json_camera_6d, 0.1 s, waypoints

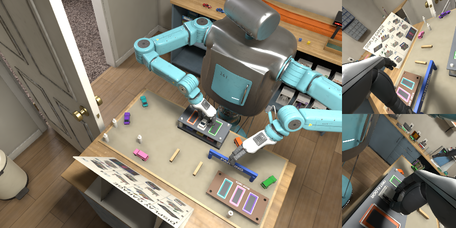R 161 30 1169, -2 59 81, 84 45 -31, 22, tips 15 27 124, 21 64 125, 4 64 125. L 288 155 960, -2 59 81, 90 -35 27, 96, tips 15 25 116, 21 -118 117, 4 -119 118. Base. Camera 1910, 2 -59 -81
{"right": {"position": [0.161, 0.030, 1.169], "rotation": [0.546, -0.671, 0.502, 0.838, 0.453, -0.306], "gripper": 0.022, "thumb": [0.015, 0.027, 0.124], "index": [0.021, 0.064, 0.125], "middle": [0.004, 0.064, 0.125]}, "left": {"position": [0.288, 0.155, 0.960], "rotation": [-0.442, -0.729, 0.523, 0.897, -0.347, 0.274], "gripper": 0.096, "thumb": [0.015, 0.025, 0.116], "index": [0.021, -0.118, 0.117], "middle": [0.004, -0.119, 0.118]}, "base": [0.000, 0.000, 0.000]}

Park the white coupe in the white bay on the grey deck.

{"right": {"position": [0.161, 0.031, 1.170], "rotation": [0.545, -0.667, 0.509, 0.838, 0.447, -0.312], "gripper": 0.008, "thumb": [0.015, 0.031, 0.124], "index": [0.021, 0.061, 0.125], "middle": [0.004, 0.061, 0.124]}, "left": {"position": [0.288, 0.154, 0.961], "rotation": [-0.442, -0.729, 0.523, 0.897, -0.347, 0.274], "gripper": 0.096, "thumb": [0.015, 0.025, 0.116], "index": [0.021, -0.118, 0.117], "middle": [0.004, -0.119, 0.118]}, "base": [0.000, -0.001, 0.000]}
